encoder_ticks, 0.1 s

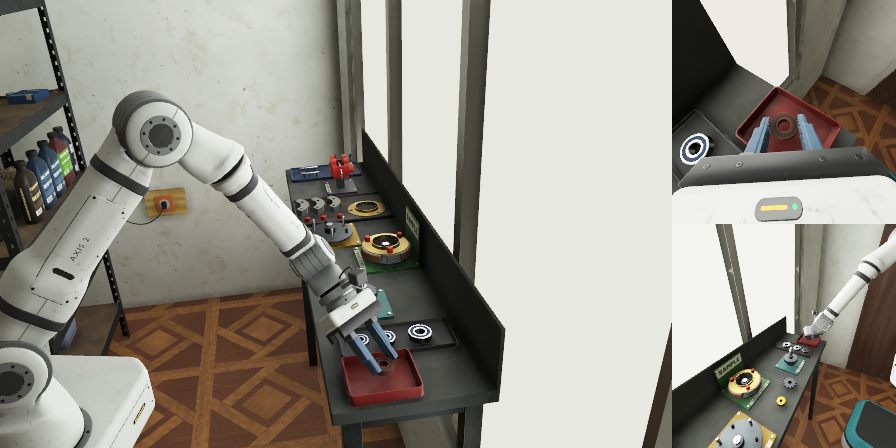R joints -36 37 110 -73 45 -48, 599 202 47, 57 -41 -71, -59 -81 0, 38. Torso joints 504. Camera 635 -608 700, -11 90 -43, 99 10 -5
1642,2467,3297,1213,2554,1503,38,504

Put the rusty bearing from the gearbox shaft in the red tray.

1639,2484,3304,1191,2550,1537,1,504
